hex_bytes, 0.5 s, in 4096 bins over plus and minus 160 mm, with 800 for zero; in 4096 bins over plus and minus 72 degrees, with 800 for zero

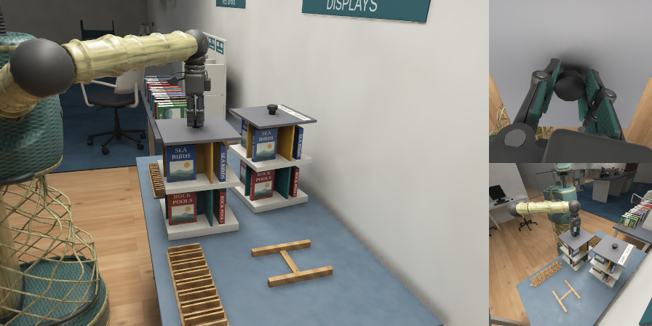R -145 348 1175, 1 100 -1, 4 -1 -100, 36. Base. Camera 725, 1 39 92, 100 -4 0

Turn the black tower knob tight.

80080080080E7F8E55C2C800800800
